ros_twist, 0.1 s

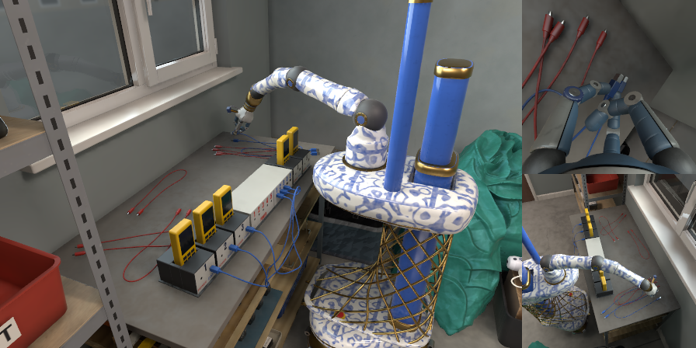R 759 -255 833, 50 8 -86, 26 -96 7, 12, tips 0 -6 143, -18 -10 95, -5 15 147. Base. Camera -172 1201 1501, 42 -78 -47, -89 -46 -4

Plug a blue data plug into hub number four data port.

twist: {linear: {x: 0.000, y: 0.000, z: 0.000}, angular: {x: 0.00, y: 0.00, z: 0.00}}
gripper: {position: 0.013}
thumb: {thumb_x: 0.000, thumb_y: 0.000, thumb_z: 0.000}
index: {index_x: 0.000, index_y: 0.000, index_z: 0.000}
middle: {middle_x: 0.000, middle_y: 0.000, middle_z: 0.000}
cmd_vel: {linear: {x: -0.172, y: 0.107}, angular: {z: 0.00}}
